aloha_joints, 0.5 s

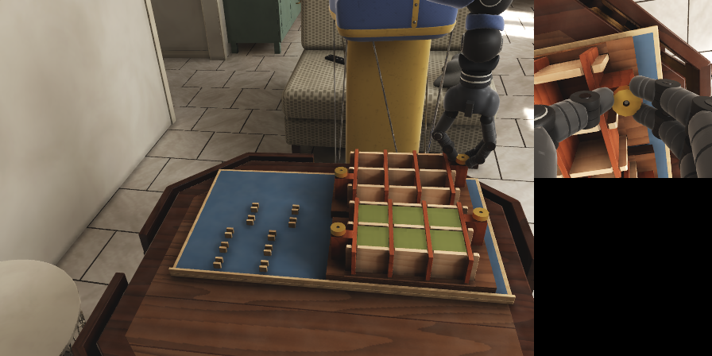R joints 100 8 -109 89 -73 10 97, 773 110 868, 1 0 -100, 29 96 0, 15, tips 0 -20 175, 15 15 176, -15 21 178. Torso joints 654. Camera 1769 -151 1493, -81 -17 -57, -14 99 -8
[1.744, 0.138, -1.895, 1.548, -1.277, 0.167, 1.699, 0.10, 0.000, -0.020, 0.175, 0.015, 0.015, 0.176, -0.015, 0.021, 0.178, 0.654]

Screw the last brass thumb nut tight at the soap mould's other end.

[1.744, 0.138, -1.894, 1.547, -1.280, 0.169, 1.707, 0.12, 0.000, -0.022, 0.176, 0.015, 0.018, 0.177, -0.015, 0.023, 0.178, 0.654]
